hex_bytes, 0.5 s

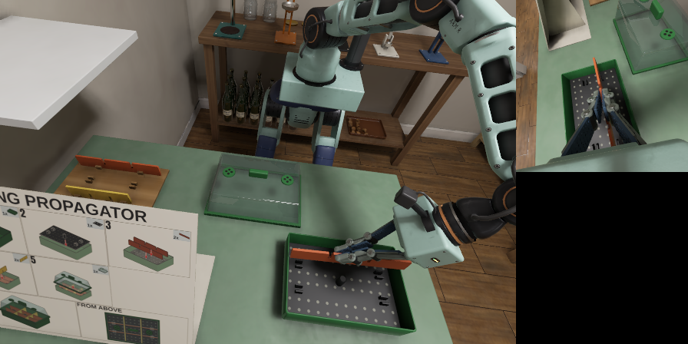R 213 475 199, -58 81 7, 11 0 99, 4. Base. Camera 584, 5 76 65, 100 -7 0

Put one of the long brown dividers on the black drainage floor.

7BC7F98A5800800800FFD800800800
